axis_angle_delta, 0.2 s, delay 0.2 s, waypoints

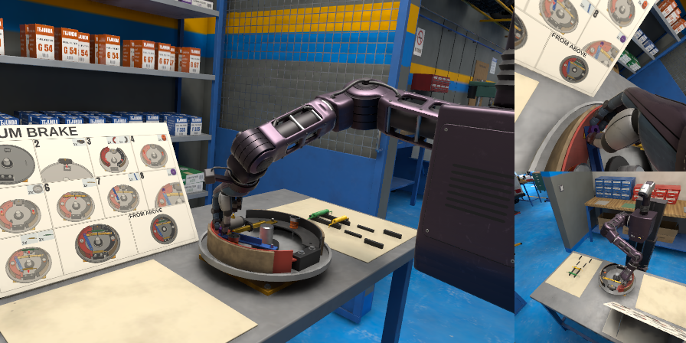R 512 105 83, 0 0 -100, 97 -24 0, 9, tips 13 27 105, 21 47 105, 5 49 105, -9 35 48, -18 35 44. Base. Camera -137 550 378, 76 -61 -22, -61 -79 8

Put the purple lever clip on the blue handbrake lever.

position: 0.0 0.0 -0.3; rotation: 0.17 -0.28 -0.94 0.5; gripper: 0.0; thumb: 0.1 0.9 -0.2; index: -0.1 -0.4 -0.1; middle: -0.1 -0.4 -0.2; ring: 0.1 -0.1 0.1; little: 0.0 -0.1 0.0
base: 0.0 0.1 0.0
